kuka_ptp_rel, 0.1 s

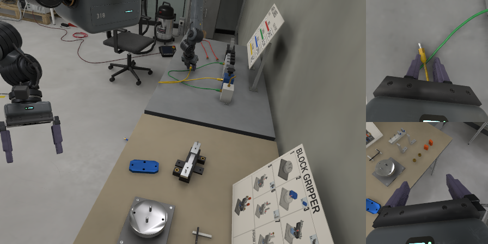R joints 9 113 -39 133 -26 -39 -57, 414 -508 1081, 64 -31 -70, -26 -95 18, 94. L joints 21 96 -94 117 -35 -50 28, 73 602 844, -12 53 -84, 98 21 0, 33. Torso joints 506. Base. Camera 916 -639 1556, -44 65 -62, 76 64 13

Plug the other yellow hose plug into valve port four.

L: PTP_REL {A1 -0.13, A2 0.20, A3 -0.06, A4 -0.26, A5 0.55, A6 0.33, A7 -0.51}
